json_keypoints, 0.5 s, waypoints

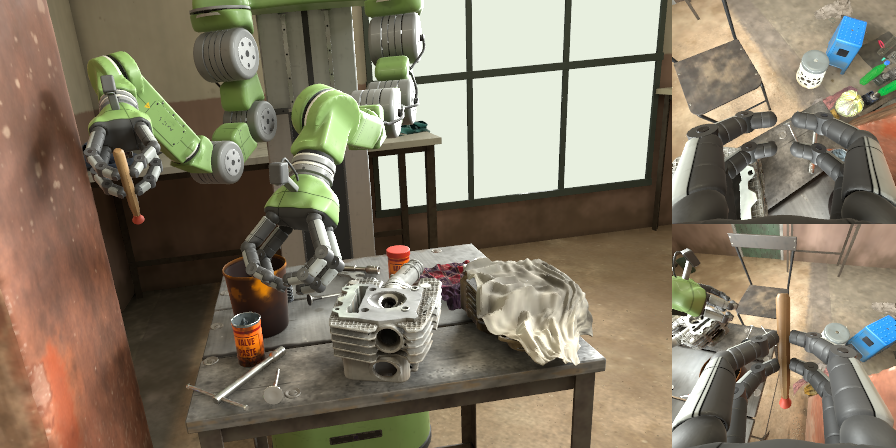R 572 -329 269, 80 17 -58, 21 -98 0, 7, tips 18 -11 146, 18 12 146, -18 12 145, -18 -11 145. L 747 -122 141, 55 -34 -76, -53 -85 0, 14, tips 19 15 130, 18 -15 130, -18 -15 131, -18 15 130. Base. Camera 1329 -104 398, -95 9 -29, 12 99 -9
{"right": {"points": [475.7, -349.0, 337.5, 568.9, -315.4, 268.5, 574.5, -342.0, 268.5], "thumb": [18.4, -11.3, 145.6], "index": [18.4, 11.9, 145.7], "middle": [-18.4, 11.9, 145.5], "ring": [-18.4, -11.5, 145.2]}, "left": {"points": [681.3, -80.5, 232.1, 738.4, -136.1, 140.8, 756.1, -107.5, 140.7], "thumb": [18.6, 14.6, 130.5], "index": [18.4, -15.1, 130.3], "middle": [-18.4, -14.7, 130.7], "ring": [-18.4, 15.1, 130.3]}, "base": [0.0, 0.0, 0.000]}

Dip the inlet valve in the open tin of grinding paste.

{"right": {"points": [475.9, -348.8, 337.5, 569.8, -318.6, 268.5, 574.0, -338.2, 268.5], "thumb": [18.4, 13.8, 131.9], "index": [18.4, -25.0, 121.7], "middle": [-18.4, -23.4, 122.8], "ring": [-18.4, 22.5, 125.1]}, "left": {"points": [693.5, -107.3, 204.4, 753.2, -168.3, 118.3, 772.3, -140.1, 118.3], "thumb": [18.6, 14.8, 130.6], "index": [18.4, -15.4, 130.4], "middle": [-18.4, -15.0, 130.9], "ring": [-18.4, 15.4, 130.5]}, "base": [0.0, -0.1, 0.000]}
